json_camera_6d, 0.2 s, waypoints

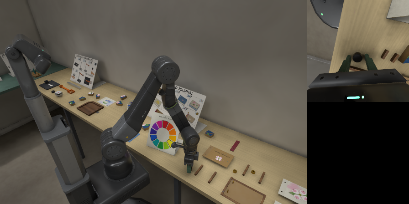R 200 363 1123, 8 85 53, 26 -53 81, 43. Base. Camera 928, -7 -85 -53
{"arm": {"position": [0.200, 0.363, 1.123], "rotation": [-0.962, -0.077, 0.263, 0.263, -0.526, 0.809], "gripper": 0.043}, "base": [0.000, 0.000, 0.000]}

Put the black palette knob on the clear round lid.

{"arm": {"position": [0.200, 0.364, 1.123], "rotation": [-0.962, -0.077, 0.263, 0.263, -0.526, 0.809], "gripper": 0.003}, "base": [0.000, 0.000, 0.000]}
